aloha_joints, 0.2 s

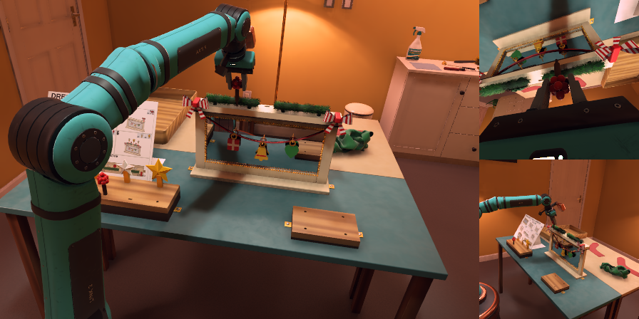R joints 17 2 81 7 71 -17, 741 -178 386, 46 -2 -89, 1 100 -2, 34. Base. Camera -316 -377 739, 85 14 -50, 19 -98 5
[0.291, 0.029, 1.413, 0.117, 1.236, -0.302, 0.31, 0.000, 0.000, 0.000]

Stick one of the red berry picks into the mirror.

[0.325, 0.130, 1.250, 0.141, 1.271, -0.322, 0.22, 0.000, 0.000, 0.000]
